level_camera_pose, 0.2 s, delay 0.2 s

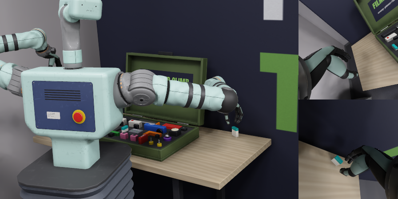R 318 702 1936, -1 100 0, 89 1 46, 26, tips 13 20 105, 17 59 105, 3 59 105. L -454 469 2063, 0 100 0, -33 0 -94, 44, tips 13 -11 105, 18 -68 106, 3 -68 106. Base. Camera 780, -2 29 96, 100 6 0
R579675734499600500589501546026t500500500i500500500m500500500 L387617766500600500467500406044t500500500i500500500m500500500 B500500500

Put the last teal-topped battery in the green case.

R583680740500600500590500544026
